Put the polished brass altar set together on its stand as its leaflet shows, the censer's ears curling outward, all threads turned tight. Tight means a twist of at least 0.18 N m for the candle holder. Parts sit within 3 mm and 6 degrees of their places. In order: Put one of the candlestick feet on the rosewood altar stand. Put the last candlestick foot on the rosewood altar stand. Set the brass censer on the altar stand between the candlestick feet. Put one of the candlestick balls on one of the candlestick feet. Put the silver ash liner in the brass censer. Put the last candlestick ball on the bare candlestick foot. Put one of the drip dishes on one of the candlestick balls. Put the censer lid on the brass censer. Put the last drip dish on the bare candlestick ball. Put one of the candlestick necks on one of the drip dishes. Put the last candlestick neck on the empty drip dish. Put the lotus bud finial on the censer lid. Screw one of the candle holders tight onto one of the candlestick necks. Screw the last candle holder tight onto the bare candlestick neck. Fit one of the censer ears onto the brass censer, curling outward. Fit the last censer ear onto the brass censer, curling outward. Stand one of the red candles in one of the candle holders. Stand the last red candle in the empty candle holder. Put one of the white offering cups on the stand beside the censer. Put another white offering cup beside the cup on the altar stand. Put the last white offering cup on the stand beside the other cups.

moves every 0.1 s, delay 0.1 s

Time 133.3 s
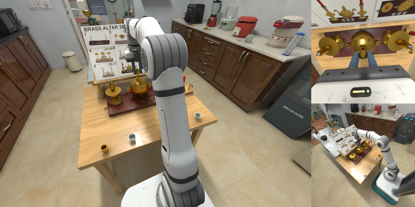C543 R474588409499600500593501536026e506529322 E477543

hold
hold
R500500500
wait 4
R500502500
R500504500
R500505500
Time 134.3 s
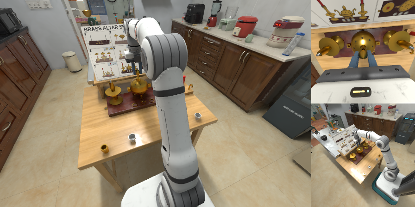C543 R474589409499600500593501536026e506529322 E477543

R501504500
R501504500
R500504500
R500504499
R500505499
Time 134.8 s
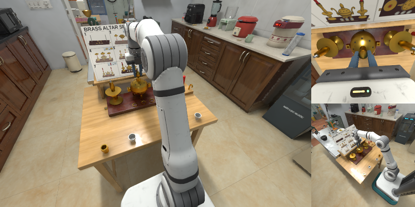C543 R474591410499600500593501536026e506529322 E477543

R500504500
R500504500
R500505500
R500504500
R500502500
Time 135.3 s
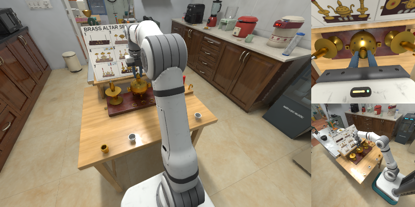C543 R474594409499600500593501536026e506529322 E477543

hold
hold
R500500500
hold
hold
hold
R500500500500500500513
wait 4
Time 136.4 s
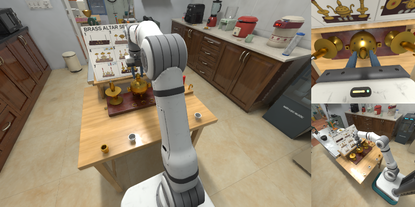C543 R474594410499600500593501536039e506529322 E477543

hold
R500491500
R500483500
R500477499
R499476497
R496482487
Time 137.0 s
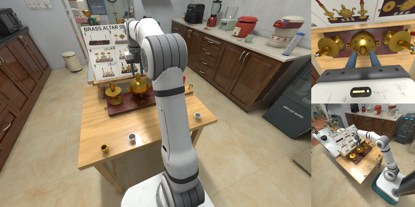C543 R474588409499600501593501536039e506529322 E477543

R492492475
R488503463
R485511454500500500503
R484516450
R484517449
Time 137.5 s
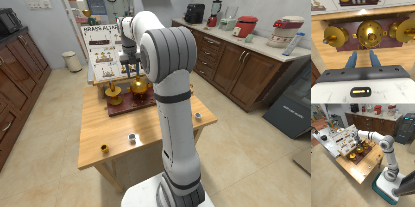C543 R469586394499600501593501536039e508523309 E477543

R483518449
R483518449
R484519450
R484519451
R484518450
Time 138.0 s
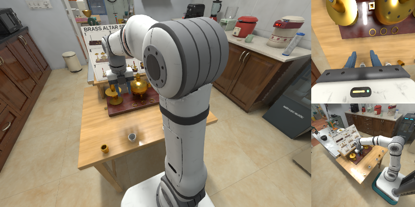C543 R460596367499600501593501536042e512518291 E477543

R484518450499500500503
R484518450
R483518450
R483518450
R483519450
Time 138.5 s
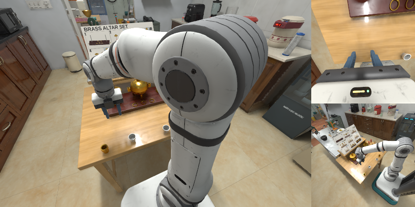C543 R452606340500600500593500536045e517516281 E477543

R484520452
R485521456
R489520468
R493517480
R497509491
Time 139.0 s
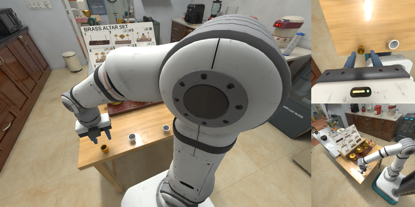C543 R444618315500600500593500536045e517516278 E477543

R499503498
hold
hold
hold
R500507500
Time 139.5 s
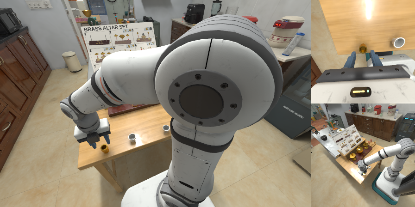C543 R443620314499600500593501536045e516516278 E477543

R499515500
R499522500
R500524500
R501522500
R500516501
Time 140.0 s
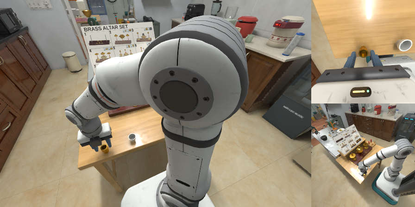C543 R443629314499600500593501536045e512516280 E477543

R500508500
hold
hold
R500500500500500500460
R500500500500500500460
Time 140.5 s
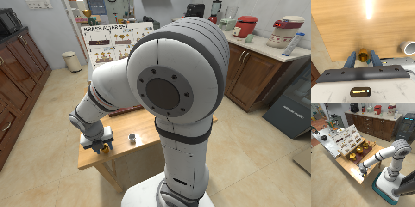C543 R443633314499600500593501536045e509517282 E477543

R500500500500500500460
R500499500500500500465
hold
hold
hold
hold
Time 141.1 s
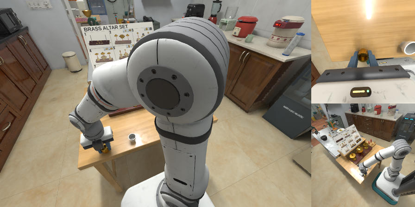C543 R443633314499600500593501536029e509517282 E477543

R500491501500499500500
R500481504500497500500
R499473516500491500500
R498470529500484500500
R497470540500480500500
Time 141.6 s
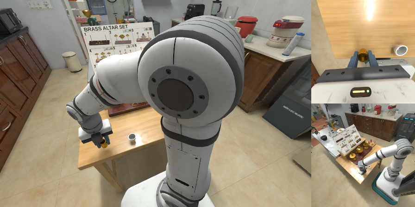C543 R443624319499600500589501545029e512516281 E477543

R497471545500479500500
R496473548501479500500
R497474548501479500500
R497474548501479500500
R497474549501479500500
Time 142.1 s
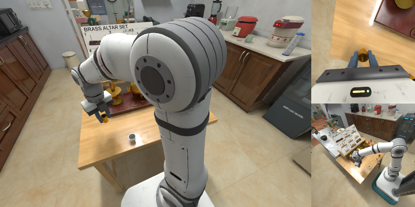C543 R441609343498600499565502576029e509517286 E477543

R496474549501479499500
R496474549500479499500
R496474548500479500500
R497474548501479500500
R497474548501479500500
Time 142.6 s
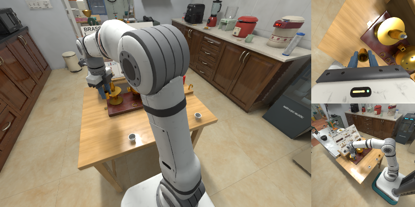C543 R439594369499600499530501595029e501521299 E477543

R497476548500479500500
R497480545500480500500
R497485539501482500500
R498496526501487500500
R499505513500492500500
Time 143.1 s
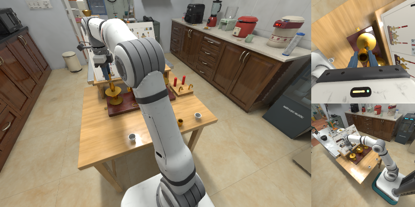C543 R437584393499600500495500600029e493530316 E477543

R499505504500496500500
hold
hold
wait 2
R500501500
R500503500
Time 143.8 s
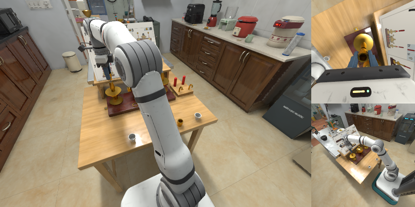C543 R437586395500600500489500599029e491532319 E477543

R500504500
R501504500
R501504500
R500505500
R500505500
